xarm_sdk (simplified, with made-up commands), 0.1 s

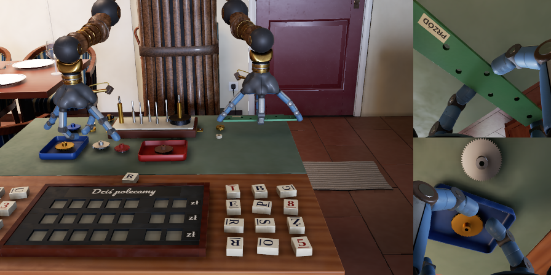R 655 -302 814, 0 1 -100, 88 -47 0, 21, tips 0 -20 163, 146 0 158, 0 20 163, -143 0 160. L 543 296 804, 0 0 -100, -100 8 0, 35, tips 0 30 163, 139 0 164, 0 -25 163, -137 0 164. Base. Camera 2003 87 1337, -93 1 -37, 3 100 -3
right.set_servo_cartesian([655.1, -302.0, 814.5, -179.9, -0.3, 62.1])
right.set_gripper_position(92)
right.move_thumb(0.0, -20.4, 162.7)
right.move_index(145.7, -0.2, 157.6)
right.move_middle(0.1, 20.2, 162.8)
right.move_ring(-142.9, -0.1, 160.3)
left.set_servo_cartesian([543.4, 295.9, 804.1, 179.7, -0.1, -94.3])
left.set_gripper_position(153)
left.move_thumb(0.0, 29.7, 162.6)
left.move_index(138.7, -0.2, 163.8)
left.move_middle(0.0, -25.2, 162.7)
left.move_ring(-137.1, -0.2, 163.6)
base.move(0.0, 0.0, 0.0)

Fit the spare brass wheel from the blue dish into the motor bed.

right.set_servo_cartesian([646.9, -346.6, 813.5, -179.9, -0.1, 65.8])
right.set_gripper_position(91)
right.move_thumb(0.0, -20.3, 162.7)
right.move_index(145.6, -0.2, 157.7)
right.move_middle(0.1, 20.3, 162.8)
right.move_ring(-147.0, -0.1, 156.3)
left.set_servo_cartesian([543.5, 295.8, 804.6, 179.7, 0.0, -94.3])
left.set_gripper_position(88)
left.move_thumb(0.0, 14.6, 152.6)
left.move_index(130.8, -0.3, 169.6)
left.move_middle(0.6, -0.2, 143.7)
left.move_ring(-129.8, 0.0, 168.8)
base.move(0.1, 0.1, 0.0)
